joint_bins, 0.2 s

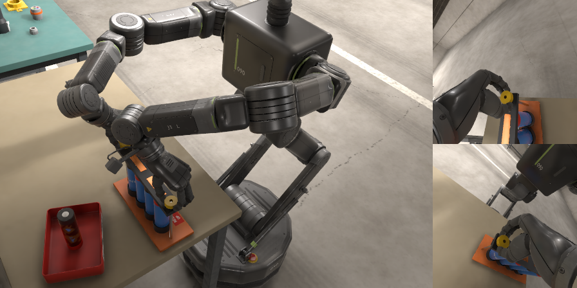R joints 97 7 -96 52 124 -112 -129, 483 -62 179, 0 -1 -100, -100 4 0, 23, tips 14 26 124, 24 63 125, 7 65 125, -10 43 56, -22 42 51. L joints 115 15 -126 77 111 -105 169, 492 185 178, 0 1 -100, 47 -88 -1, 23, tips 15 -26 124, 24 -63 125, 6 -64 125, -10 -43 56, -22 -41 51. Torso joints 273. Base. Camera 805 651 925, -49 -52 -69, -78 62 9

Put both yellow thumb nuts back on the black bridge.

128 153 131 153 145 170 195 20 128 128 128 128 128 128 128 128 128 128 128 128 128 128 128 139 137 126 166 93 149 84 20 128 128 128 128 128 128 128 128 128 128 128 128 128 128 128 127 128 128 128
